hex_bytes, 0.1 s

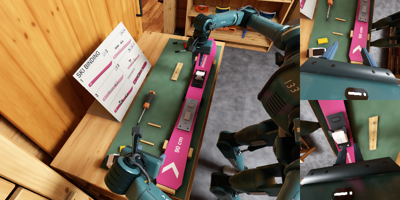R 192 627 743, 0 100 0, -93 0 36, 22. L -38 576 248, 24 79 56, 92 0 -40, 72. Base. Camera 745, -5 77 63, 100 7 0

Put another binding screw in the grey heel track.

866908811800800800CC8800800800800800800585800800800
